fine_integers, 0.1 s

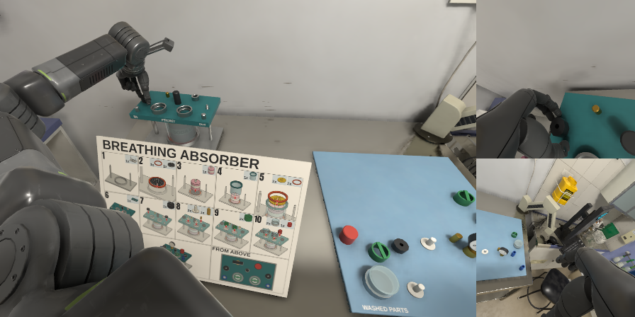R 364 -385 484, 0 0 -100, 100 0 0, 96, tips 15 -12 123, 21 106 124, 4 106 125, -13 107 122, -28 104 102. L 351 726 169, 0 0 -100, -24 -97 0, 41, tips 15 -19 124, 24 -75 126, 6 -75 125, -10 -41 65, -21 -39 59. Base. Head 41 45. Camera 51 55 553, 53 46 -71, 66 -75 0
36370,-38533,48391,22204,22209,5,9600,1496,-1207,12305,2111,10566,12424,396,10633,12532,-1254,10669,12162,-2815,10436,10222,35142,72584,16935,31161,-3781,19,4108,1520,-1891,12426,2412,-7486,12578,629,-7511,12497,-987,-4091,6475,-2109,-3862,5926,0,0,0,7196,7867

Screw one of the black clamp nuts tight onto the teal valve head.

36383,-38547,48385,22204,22204,7,9600,1492,-1200,12307,2113,10562,12425,393,10631,12533,-1256,10666,12164,-2816,10434,10224,35261,72709,16938,31268,2641,35,4087,1528,-1903,12427,2423,-7554,12574,630,-7555,12515,-994,-4080,6485,-2071,-3868,5949,5,2,-3,7193,7867
